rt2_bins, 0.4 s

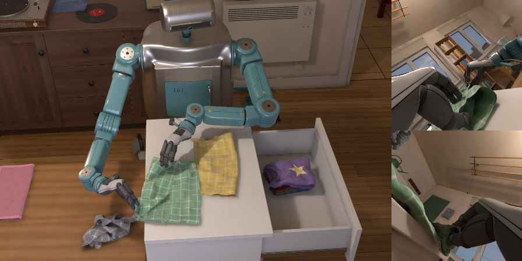R 748 -206 234, 65 64 -41, 29 29 91, 0, tips 15 40 126, 23 50 126, 4 47 126. L 568 -95 247, 57 -31 -76, -67 36 -65, 30, tips 15 -24 124, 21 -70 125, 4 -70 125. Base. Camera 1986 -29 1600, -76 2 -65, 5 100 -2

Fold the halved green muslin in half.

0 128 128 128 128 128 128 255 128 128 128 128 128 128 128 128 128 127 131 129 129 129 125 173 128 128 128 128 127 128 128 129 128 128 128 128
